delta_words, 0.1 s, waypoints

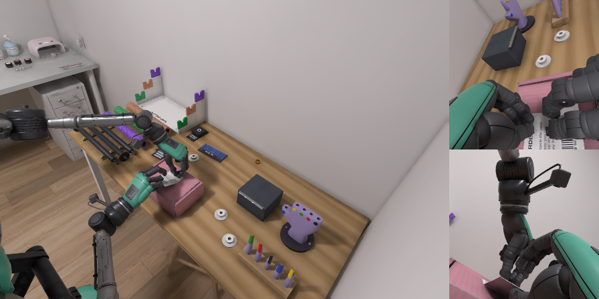R -184 652 589, 57 44 69, 28 -90 33, 27, tips 15 24 124, 24 66 125, 6 67 125, -10 40 66, -21 39 59. L -137 677 640, -1 100 -9, -98 1 20, 0, tips 17 -46 124, 23 -58 125, 6 -51 124, -10 -42 60, -21 -41 54. Base. Camera 761, 3 66 75, 100 -5 0

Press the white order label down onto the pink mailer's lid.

R left 3 near 3 tipnear 1 ccw 1 close 1t501502500i500500500m500499500r500500499l500500500 L down 2 tipaway 0t499495498i500502500m500501500r500500500l500500500 B500500500
